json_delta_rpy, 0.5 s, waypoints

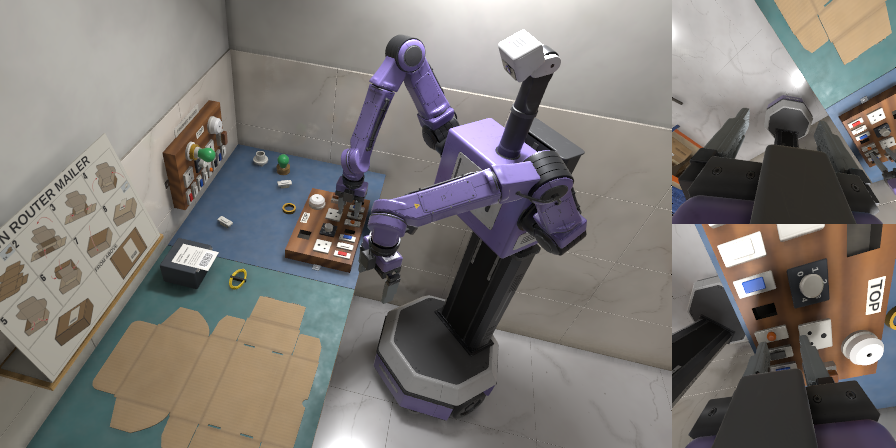R 369 -271 87, 0 0 -100, 69 -72 0, 44. L 554 141 273, 0 0 -100, 0 -100 0, 94. Base. Camera 1050 704 1162, -39 -60 -69, -87 48 7

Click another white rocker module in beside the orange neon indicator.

{"right": {"position": {"x": 61.1, "y": -183.5, "z": 10.1}, "rotation": {"roll": -0.1, "pitch": 0.3, "yaw": -34.8}}, "left": {"position": {"x": 0.2, "y": -0.8, "z": 0.1}, "rotation": {"roll": 0.1, "pitch": 0.0, "yaw": 0.0}}}
